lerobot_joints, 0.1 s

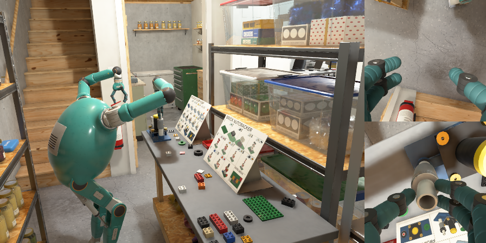R joints 128 68 -75 108 111 -95 23, 464 -137 188, 2 2 -100, 68 73 2, 23, tips 0 -21 146, 12 20 147, -12 19 147. L joints 134 96 -75 118 -59 105 -135, 387 288 244, -1 0 -100, -98 20 1, 60, tips 0 39 145, 12 -38 147, -12 -38 147. Torso joints 384. Base. Camera -652 -1703 683, 62 74 -27, 76 -65 -3
{"right_j1.pos": 128.3, "right_j2.pos": 67.5, "right_j3.pos": -75.4, "right_j4.pos": 107.7, "right_j5.pos": 111.3, "right_j6.pos": -94.8, "right_j7.pos": 23.0, "right_grip.pos": 18, "right_thumb_x.pos": 0.0, "right_thumb_y.pos": -20.8, "right_thumb_z.pos": 145.6, "right_index_x.pos": 11.5, "right_index_y.pos": 19.6, "right_index_z.pos": 146.6, "right_middle_x.pos": -11.5, "right_middle_y.pos": 19.2, "right_middle_z.pos": 146.9, "left_j1.pos": 134.0, "left_j2.pos": 96.0, "left_j3.pos": -74.6, "left_j4.pos": 118.1, "left_j5.pos": -59.0, "left_j6.pos": 105.0, "left_j7.pos": -135.5, "left_grip.pos": 47, "left_thumb_x.pos": 0.0, "left_thumb_y.pos": 38.8, "left_thumb_z.pos": 145.1, "left_index_x.pos": 11.5, "left_index_y.pos": -37.8, "left_index_z.pos": 146.8, "left_middle_x.pos": -11.5, "left_middle_y.pos": -37.9, "left_middle_z.pos": 146.6, "t1.pos": 383.9, "forward.pos": 0.0, "left.pos": 0.0, "turn_left.pos": 0.0}

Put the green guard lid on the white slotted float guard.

{"right_j1.pos": 128.3, "right_j2.pos": 67.5, "right_j3.pos": -75.4, "right_j4.pos": 107.7, "right_j5.pos": 111.3, "right_j6.pos": -94.8, "right_j7.pos": 23.0, "right_grip.pos": 22, "right_thumb_x.pos": 0.0, "right_thumb_y.pos": -22.5, "right_thumb_z.pos": 145.6, "right_index_x.pos": 11.5, "right_index_y.pos": 21.4, "right_index_z.pos": 146.6, "right_middle_x.pos": -11.5, "right_middle_y.pos": 22.0, "right_middle_z.pos": 146.9, "left_j1.pos": 134.0, "left_j2.pos": 96.0, "left_j3.pos": -74.6, "left_j4.pos": 118.1, "left_j5.pos": -59.0, "left_j6.pos": 105.0, "left_j7.pos": -135.5, "left_grip.pos": 48, "left_thumb_x.pos": 0.0, "left_thumb_y.pos": 39.0, "left_thumb_z.pos": 145.2, "left_index_x.pos": 11.5, "left_index_y.pos": -38.2, "left_index_z.pos": 146.8, "left_middle_x.pos": -11.5, "left_middle_y.pos": -38.5, "left_middle_z.pos": 146.6, "t1.pos": 383.9, "forward.pos": 0.0, "left.pos": -0.2, "turn_left.pos": 0.0}
